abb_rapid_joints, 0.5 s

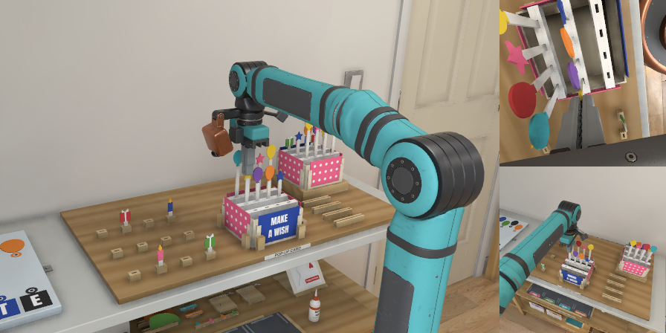R joints 26 -6 97 0 89 -92, 538 -233 192, 0 0 -100, -92 40 0, 2. Base. Camera -136 785 654, 51 -78 -35, -83 -56 4
MoveAbsJ [25.9,-6.3,96.7,-0.3,89.4,-92.2], vmax, fine, tool0;
g_MoveTo 2.2;
Set_base [0.0,0.0,0.0];

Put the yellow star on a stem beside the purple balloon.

MoveAbsJ [25.8,-6.4,99.1,-0.3,87.1,-92.1], vmax, fine, tool0;
g_MoveTo 0.0;
Set_base [0.1,0.1,0.0];
